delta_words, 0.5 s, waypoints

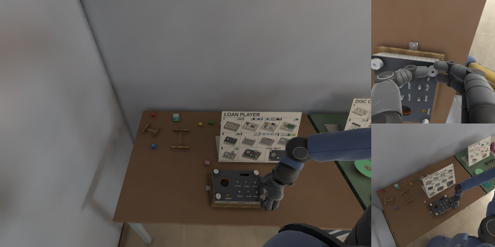R 361 862 312, -1 100 0, 3 0 -100, 11, tips 0 -21 158, 15 10 160, -15 16 161. Base. Camera 922, 0 74 68, 100 1 0

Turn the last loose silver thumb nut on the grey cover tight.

R left 1 down 1 away 2 cw 55 close 11t500516490i500487492m500481490 B500500500
